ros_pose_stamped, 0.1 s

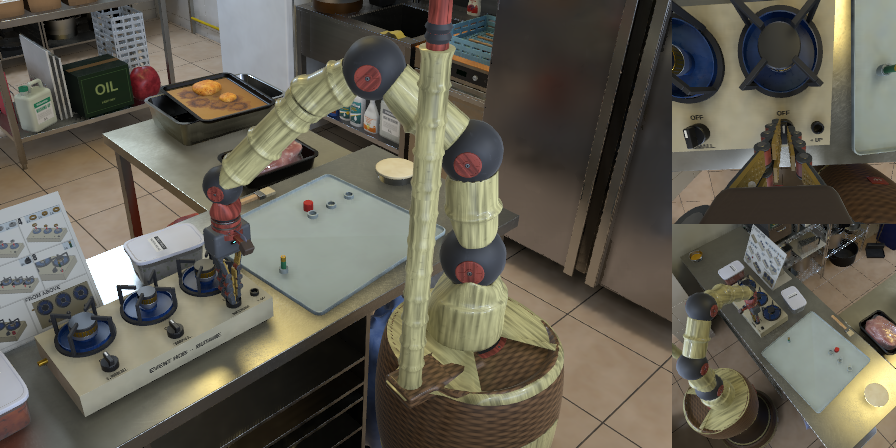R 420 350 987, 1 0 -100, 13 -99 0, 9. Camera -733 832 1960, 70 -46 -54, -55 -84 1
pose: {position: {x: 0.4198, y: 0.3502, z: 0.9869}, orientation: {x: -0.998, y: -0.067, z: -0.003, w: 0.001}}
gripper: {position: 0.0089}

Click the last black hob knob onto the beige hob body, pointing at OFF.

pose: {position: {x: 0.4193, y: 0.3495, z: 0.9806}, orientation: {x: -0.998, y: -0.066, z: -0.003, w: 0.001}}
gripper: {position: 0.0001}
